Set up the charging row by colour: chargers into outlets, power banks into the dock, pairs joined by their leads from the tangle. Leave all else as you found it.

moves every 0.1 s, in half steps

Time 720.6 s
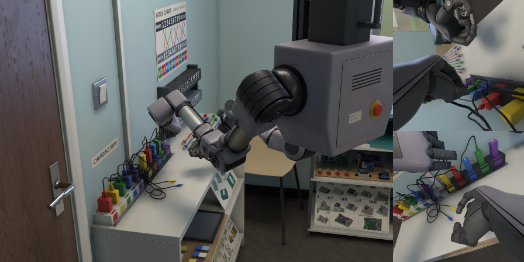C520 R496672659462550422427535558009t515529609i522563610m505544574r489540566l473537560e582645617 L463656676448563558419485444006t522462625i521448620m505434625r489468567l474468561e519635578

B504470519
B505465522
B506460524
B507455527
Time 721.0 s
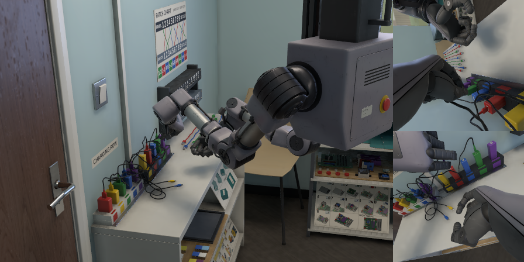C520 R499672664467550420423535553009t515529609i522563610m505544574r489540566l473537560e587645628 L465656679445563555422485439006t522462625i521448620m505434625r489468567l474468561e527635585

B508450530
B509447533
B509443535
B510439538
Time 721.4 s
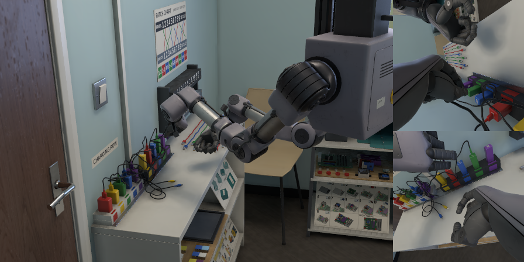C520 R503672672475550417418535546009t515529609i522563610m505544574r489540566l473537560e594645645 L468656684440563549428485432006t522462625i521448620m505434625r489468567l474468561e538635596

L502500503 B510436539
B511434541
L498500501498500501500 B512430543
B512429544
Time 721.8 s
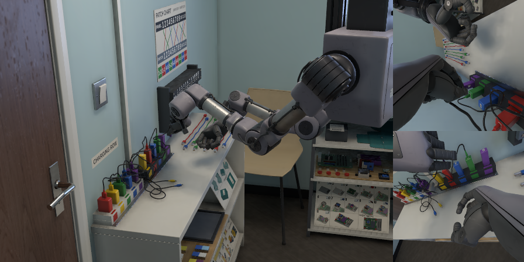C520 R507672683485550415414535536009t515529609i522563610m505544574r489540566l473537560e600645666 L470656690434563541437485424006t522462625i521448620m505434625r489468567l474468561e551635612

B512428544
B513427545
B513424547
L500498504 B513425546
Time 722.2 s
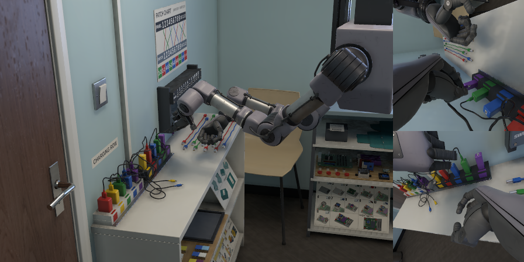C520 R509672696497550413410535524009t515529609i522563610m505544574r489540566l473537560e604645692 L472656698429563532448485416006t522462625i521448620m505434625r489468567l474468561e563635631

B513425546
B513425546
B513426546
B512427545
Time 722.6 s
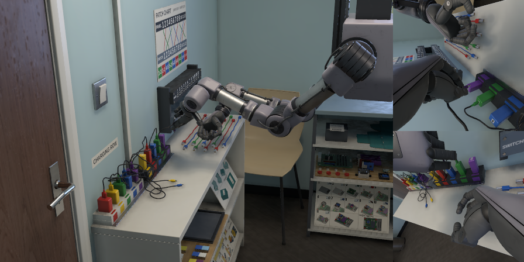C520 R510672709509550414407535511009t515529609i522563610m505544574r489540566l473537560e605645718 L473656706426563522460484410006t522462625i521448620m505434625r489468567l474468561e572635652

B512430543
B512431543
B511434541
B510436539
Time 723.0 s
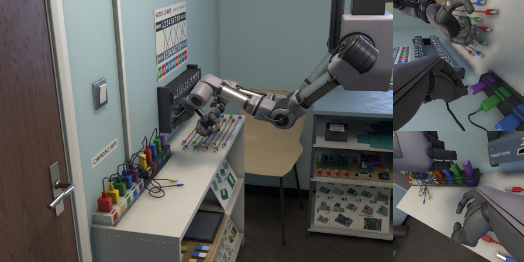C520 R509672721519550416406535500009t515529609i522563610m505544574r489540566l473537560e602645741 L473656713424563513471485405006t522462625i521448620m505434625r489468567l474468561e578635672

B510440537
B509444534
B508448532
B507452529
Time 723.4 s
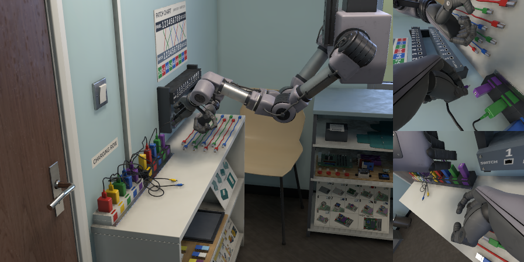C520 R507672731528550418407535490009t515529609i522563610m505544574r489540566l473537560e598645760 L472656719423563505481485403006t522462625i521448620m505434625r489468567l474468561e581635689

B507456527
B506460525
B505466521
B504471518
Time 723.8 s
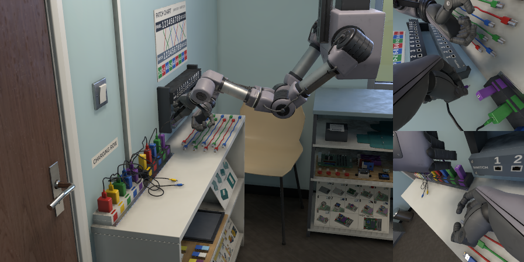C520 R505672737534550420408535483009t515529609i522563610m505544574r489540566l473537560e593645774 L471656724422563499489485402006t522462625i521448620m505434625r489468567l474468561e582635701

B503477514
B503482511
B502488507
B501494504
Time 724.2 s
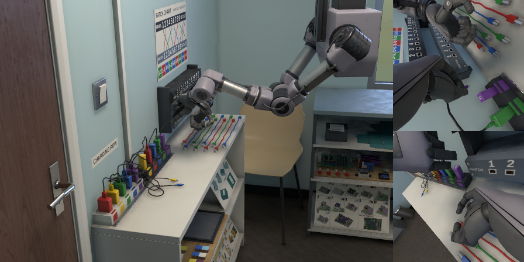C520 R504672741537550422409535480009t515529609i522563610m505544574r489540566l473537560e591645780 L471656726423563496492484402006t522462625i521448620m505434625r489468567l474468561e582635707

hold
hold
hold
hold
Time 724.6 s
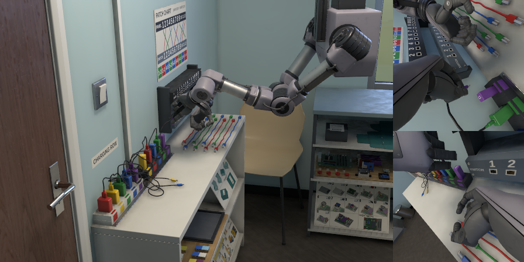C520 R504672740537550422409535480009t515529609i522563610m505544574r489540566l473537560e591645780 L471656725423563496492484402006t522462625i521448620m505434625r489468567l474468561e582635707

R496500498500498500500 L482500497500498500500
R491502494500496500500 L460502492
R486500492500496500500 L444504486500496500500
R486498492500496500500 L443510481501494502500
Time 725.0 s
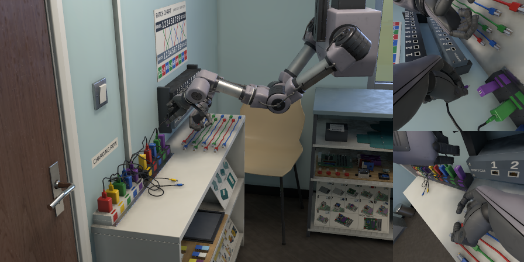C520 R503672740538550422409535478009t515529609i522563610m505544574r489540566l473537560e589643780 L465656724423563495493484401006t522462625i521448620m505434625r489468567l474468561e576630704

R490500492500496500500 L460524485
R493502493500496500500 L483532492500498500500
R495502496 L495524496
hold
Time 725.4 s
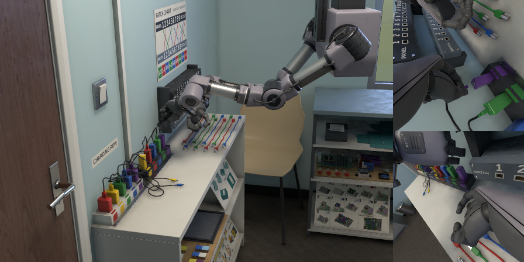C520 R501672738540550423410536476009t515529609i522563610m505544574r489540566l473537560e586641780 L458662721423563493496484401006t522462625i521448620m505434625r489468567l474468561e572626701

hold
hold
hold
hold
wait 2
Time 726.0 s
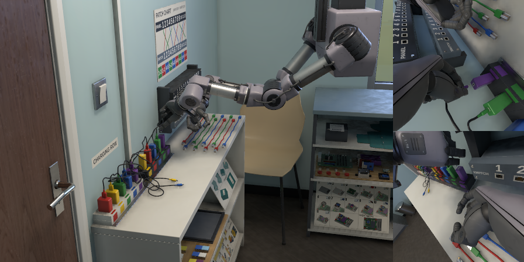C520 R501672738540550423410535476009t515529609i522563610m505544574r489540566l473537560e586641780 L458661721423563493496485401006t522462625i521448620m505434625r489468567l474468561e572626701

L498508501494498499500
L499514503488496496500
L499510503
hold
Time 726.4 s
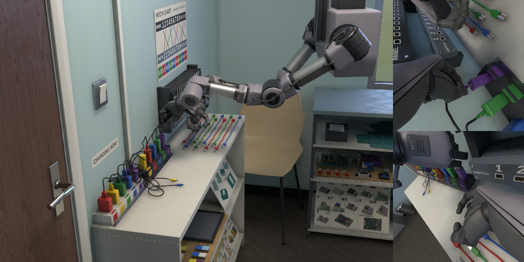C520 R501672738540550423410535476009t515529609i522563610m505544574r489540566l473537560e586641780 L458663722424564489497480402006t522462625i521448620m505434625r489468567l474468561e572624703

hold
hold
hold
hold
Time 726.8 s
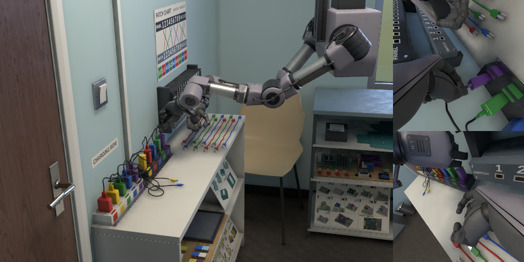C520 R501672738540550423410535476009t515529609i522563610m505544574r489540566l473537560e586641780 L458663722424564489497479402006t522462625i521448620m505434625r489468567l474468561e572624703

hold
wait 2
L500502500
L500504500501498497500
L500504500
